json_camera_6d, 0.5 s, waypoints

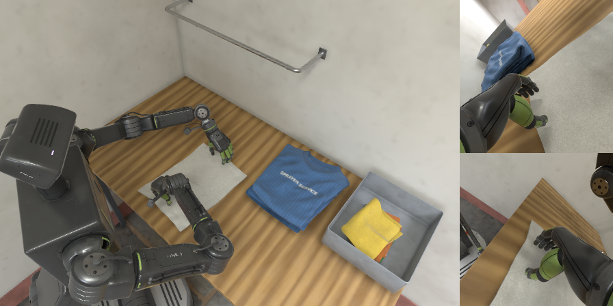R -268 182 1263, 0 63 77, -72 -53 44, 56, tips 14 11 124, 22 82 126, 4 83 126, -13 83 122, -28 86 109. L -50 20 1395, 1 65 76, -72 -52 46, 57, tips 14 -11 124, 22 -82 125, 4 -83 125, -13 -83 121, -28 -86 109. Base. Camera 1924, 0 -65 -76
{"right": {"position": [-0.268, 0.182, 1.263], "rotation": [-0.693, 0.558, -0.456, -0.721, -0.534, 0.441], "gripper": 0.056, "thumb": [0.014, 0.011, 0.124], "index": [0.022, 0.082, 0.126], "middle": [0.004, 0.083, 0.126], "ring": [-0.013, 0.083, 0.122], "little": [-0.028, 0.086, 0.109]}, "left": {"position": [-0.050, 0.020, 1.395], "rotation": [-0.694, 0.547, -0.467, -0.720, -0.523, 0.457], "gripper": 0.057, "thumb": [0.014, -0.011, 0.124], "index": [0.022, -0.082, 0.125], "middle": [0.004, -0.083, 0.125], "ring": [-0.013, -0.083, 0.121], "little": [-0.028, -0.086, 0.109]}, "base": [0.000, 0.000, 0.000]}

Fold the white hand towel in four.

{"right": {"position": [-0.266, 0.197, 1.282], "rotation": [-0.699, 0.553, -0.454, -0.715, -0.539, 0.445], "gripper": 0.056, "thumb": [0.014, 0.011, 0.124], "index": [0.021, 0.082, 0.126], "middle": [0.004, 0.083, 0.126], "ring": [-0.013, 0.083, 0.122], "little": [-0.028, 0.086, 0.109]}, "left": {"position": [-0.048, 0.036, 1.416], "rotation": [-0.694, 0.549, -0.466, -0.720, -0.528, 0.450], "gripper": 0.057, "thumb": [0.015, -0.010, 0.124], "index": [0.021, -0.082, 0.125], "middle": [0.004, -0.082, 0.125], "ring": [-0.013, -0.083, 0.121], "little": [-0.028, -0.086, 0.109]}, "base": [0.000, 0.000, 0.000]}
